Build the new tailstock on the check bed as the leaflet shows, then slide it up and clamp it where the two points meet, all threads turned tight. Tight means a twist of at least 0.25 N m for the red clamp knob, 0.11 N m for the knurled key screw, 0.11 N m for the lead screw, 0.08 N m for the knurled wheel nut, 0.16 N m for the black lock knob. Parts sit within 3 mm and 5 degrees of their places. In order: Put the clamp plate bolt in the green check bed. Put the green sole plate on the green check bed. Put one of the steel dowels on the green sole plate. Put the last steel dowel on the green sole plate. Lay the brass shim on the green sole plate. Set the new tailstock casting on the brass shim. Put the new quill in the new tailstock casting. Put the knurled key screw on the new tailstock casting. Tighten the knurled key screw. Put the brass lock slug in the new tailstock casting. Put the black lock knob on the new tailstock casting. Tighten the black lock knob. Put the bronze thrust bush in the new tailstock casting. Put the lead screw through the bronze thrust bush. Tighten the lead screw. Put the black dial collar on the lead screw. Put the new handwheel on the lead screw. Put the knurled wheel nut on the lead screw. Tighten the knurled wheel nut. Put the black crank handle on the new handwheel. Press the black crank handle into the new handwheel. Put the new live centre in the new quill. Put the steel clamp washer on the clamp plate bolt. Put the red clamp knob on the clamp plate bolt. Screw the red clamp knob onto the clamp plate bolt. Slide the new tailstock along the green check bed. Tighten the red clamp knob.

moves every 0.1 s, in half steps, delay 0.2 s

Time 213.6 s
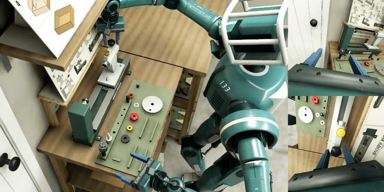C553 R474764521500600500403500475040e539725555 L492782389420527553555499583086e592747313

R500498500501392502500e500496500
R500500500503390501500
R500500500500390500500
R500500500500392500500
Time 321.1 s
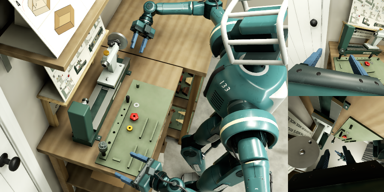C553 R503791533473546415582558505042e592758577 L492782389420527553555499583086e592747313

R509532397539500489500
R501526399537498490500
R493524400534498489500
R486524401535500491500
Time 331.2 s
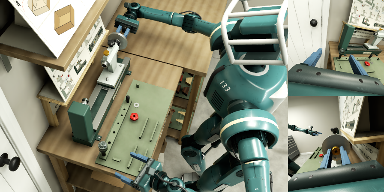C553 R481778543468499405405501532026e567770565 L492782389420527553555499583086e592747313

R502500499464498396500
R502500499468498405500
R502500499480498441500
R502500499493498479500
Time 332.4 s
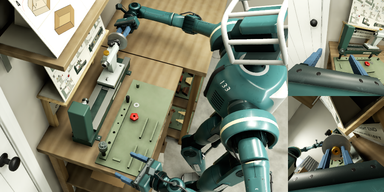C553 R481778542468499405413539529034e568771565 L492782389420527553555499583086e592747313

R500500500533500597500
R498500501533500597500
R500500500532502595500
R499498498533502597500e500506496
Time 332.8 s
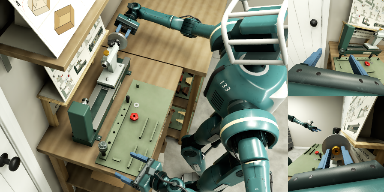C553 R481778542468499405412463530034e566774562 L492782389420527553555499583086e592747313

R500500500534500596500
R501498502534500596500
R500500500533500597500
R499500498533500597500
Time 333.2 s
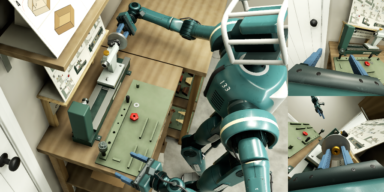C553 R481778543468499405463408513034e565776560 L492782389420527553555499583086e592747313

R500500500533502597500
R500500500533502597500
R500500500533500597500
R500500500534500595500e496502495
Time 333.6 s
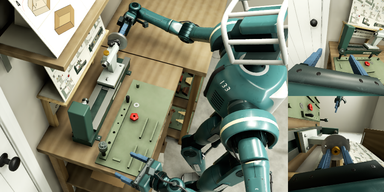C553 R481778542468499405536407489034e564778557 L492782389420527553555499583086e592747313

R500500500534502595500
R501500502533502597500
R500500500533500597500
R497500499529500584485
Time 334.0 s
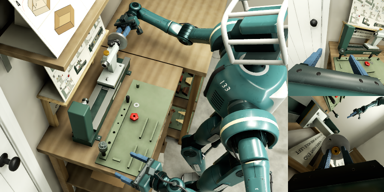C553 R481778542468499405587461471034e563780555 L492782389420527553555499583086e592747313

R500500500505500511500
R500500500480500435500
R500500500467500403500e508492514
R500500500465500397500
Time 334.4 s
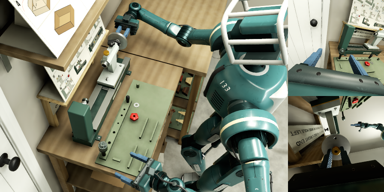C553 R481778542468499405594490468026e562781554 L492782389420527553555499583086e592747313

R500500500464498396500
R500500500464498396490
R500500500465500397500
R500500500465500397500
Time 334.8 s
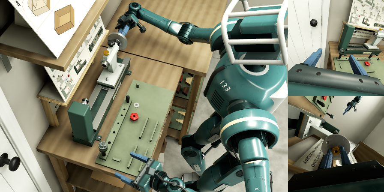C553 R481778542468499405557420482025e563779556 L492782389420527553555499583086e592747313

R500500500465498397500e508490514
R500500500464500396500
R500500500464500396500
R500500500465498397500
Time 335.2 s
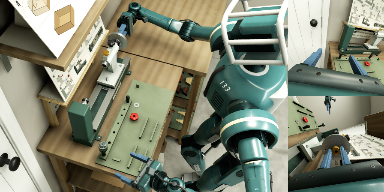C553 R481778542468500405482402507025e564777559 L492782389420526553555499583086e592747313

R499500498465500397500
R499500498465500397500
R499500498465500397500e506484513
R499500498464500396500
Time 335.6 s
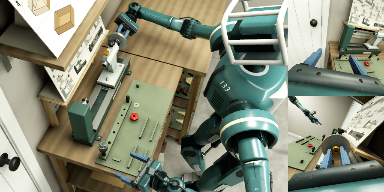C553 R481778542468500405419449528025e566776561 L492782389420527553555499583086e592747313

R499500498464500396500
R499500498465498397500
R501500497465498397500
R501500497465500397500
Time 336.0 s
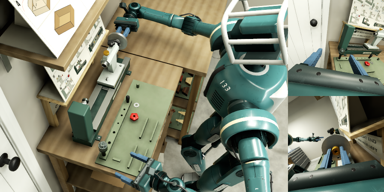C553 R481778542468499405409530530025e567773563 L492782389420527553555499583086e592747313

R501500497465498397500
R501500497467498403500e501484513
R501500497479500439500
hold
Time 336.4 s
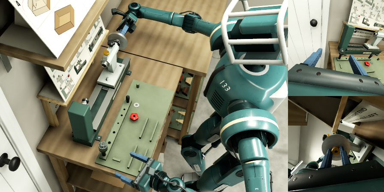C553 R481778542468499405459590513025e568770565 L492782389420527553555499583086e592747313

R499500498499498498500
hold
hold
R501500497516500545510
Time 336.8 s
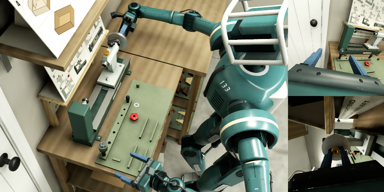C553 R481778542468499405476597507025e568769566 L492782389420527553555499583086e592747313

R501500497529500590508
R499500498535500603500
R499500503535502603500
R501500502535500603500
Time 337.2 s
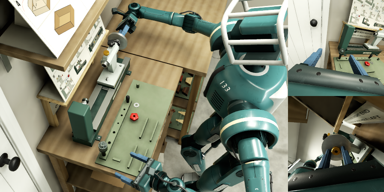C553 R481778542468499405438576520033e568770565 L492782389420527553555499583086e592747313

R500500500535500603500e496508491
R500500500535500603500
R500500500535500603500
R500500500533500603500
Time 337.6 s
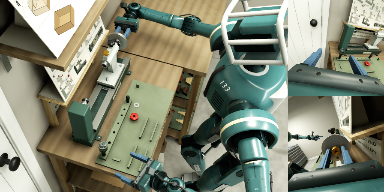C553 R481778542468499405405503532033e567773563 L492782389420527553555499583086e592747313

R500500500534500605500
R500500500536502604500
R500500500535502603500e499506494
R500500500535500603500
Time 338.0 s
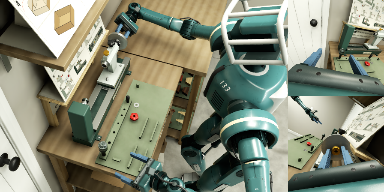C553 R481778542468499405435427522033e565776560 L492782389420527553555499583086e592747313

R500500500535500603500
R500500500535500603500
R500500500536500604500
R500500500535502603500
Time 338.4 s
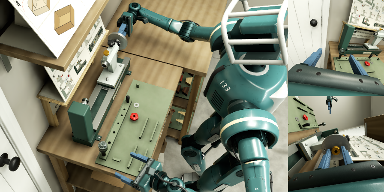C553 R481778542468499405508400498033e564778558 L492782389420527553555499583086e592747313

R500500500535502603500
R500500500535500603500e496504495
R500500500536500604500
R500500500535502603500
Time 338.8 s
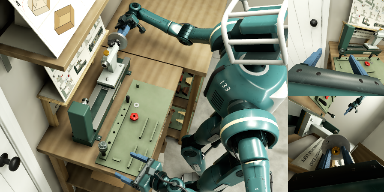C553 R481778542468499405576439475033e563780555 L492782389420527553555499583086e592747313

R500498500531502589485
R500500500507500515500
R499500498479498437500
R500500500467498403500
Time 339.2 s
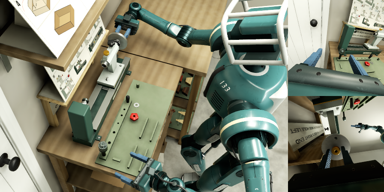C553 R481778542468499405595504468028e562781554 L492782389420527553555499583086e592747313

R500500500464500396500
R500500500464500396500e511492515
R499500498465498397490
R501500497465498397500
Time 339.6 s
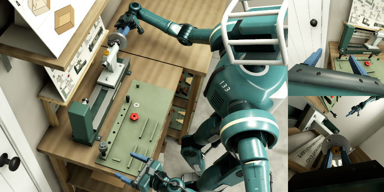C553 R481778542468499405571434476026e563780555 L492782389420527553555499583086e592747313

R501500497464500396500
R501500497464498396500
R501500497465498397500
R501500497465498397500e506486513
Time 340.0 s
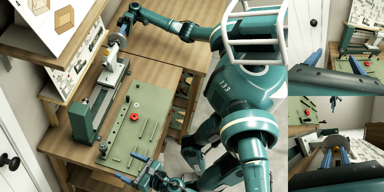C553 R481778542468500405501400500025e565779558 L492782389420527553555499583086e592747313

R501500497465498397500
R501498497465500397500
R501498497465500397500
R499498498465498397500
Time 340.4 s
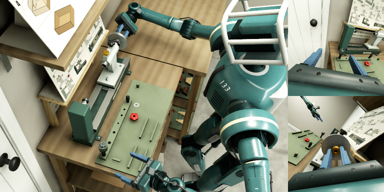C553 R481778542468500405431432524025e565776560 L492782389420527553555499583086e592747313

R499498498464498396500
R501498497464500396500
R501498497465500397500e507484515
R499498498465498397500
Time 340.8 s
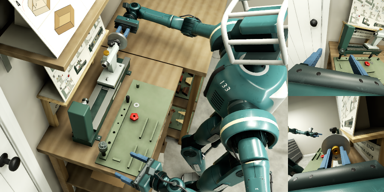C553 R481778542468500405406510532025e566774562 L492782389420527553555499583086e592747313

R499498498465498397500
R499500498465500397500
R499500498466500405500
R499500498480498441500
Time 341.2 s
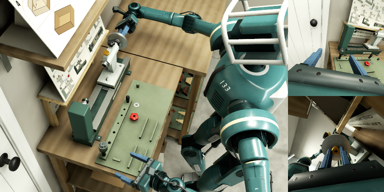C553 R481778542468500405443580519025e567771565 L492782389420527553555499583086e592747313

R499500498493500479500
R499500498498500496500
hold
hold
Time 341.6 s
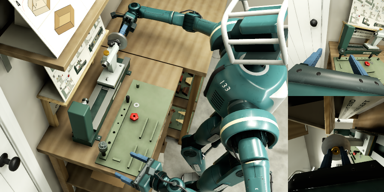C553 R481778542468499405476597507025e568769566 L492782389420527553555499583086e592747313

R499500498514500546510
R499500498529500590508e499510494
R499500498535500603500
R500500500536502604500
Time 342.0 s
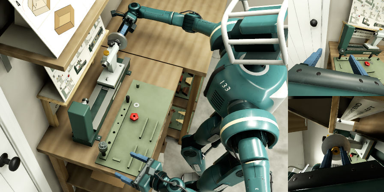C553 R481778542468499405455588514030e568770565 L492782389420527553555499583086e592747313

R500500500534502605500
R500500500535500603500
R499500498535500603500
R500500500535500603500e496508491
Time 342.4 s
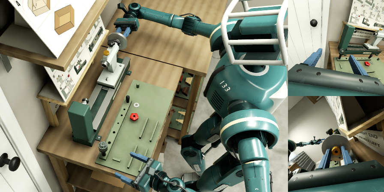C553 R481778542468499405408523531033e567773564 L492782389420527553555499583086e592747313

R500500500535500603500
R500500500535502603500
R500502500535502603500
R500500500536500604500
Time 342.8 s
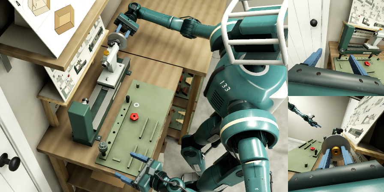C553 R481778542468499405422443527033e566775561 L492782389420527553555499583086e592747313

R500500500536500604500
R500500500535500603500e495504494
R500500500535500603500
R500498500536500604500
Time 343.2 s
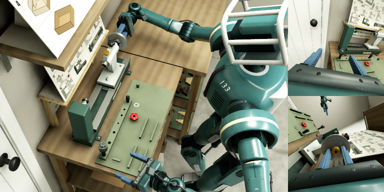C553 R481778542468499405488401505033e565778558 L492782389420527553555499583086e592747313

R499500498535500603500
R500500500535502603500
R500500500535502603500
R500500500531500589485
